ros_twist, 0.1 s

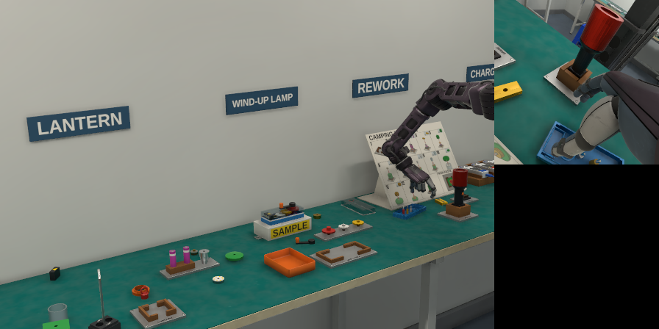R 89 -542 71, -23 -15 -96, -53 85 0, 69, tips 13 -2 105, 20 80 106, 5 81 105, -8 34 56, -18 33 50. Base. Camera 1146 1350 737, -20 -95 -25, -98 22 -3

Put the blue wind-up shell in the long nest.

twist: {linear: {x: 0.066, y: 0.013, z: -0.039}, angular: {x: 0.00, y: 0.00, z: 0.00}}
gripper: {position: 0.070}
thumb: {thumb_x: 0.000, thumb_y: 0.000, thumb_z: 0.000}
index: {index_x: 0.000, index_y: 0.000, index_z: 0.000}
middle: {middle_x: 0.000, middle_y: 0.000, middle_z: 0.000}
ring: {ring_x: 0.000, ring_y: 0.000, ring_z: 0.000}
little: {little_x: 0.000, little_y: 0.000, little_z: 0.000}
cmd_vel: {linear: {x: 0.000, y: 0.000}, angular: {z: 0.00}}
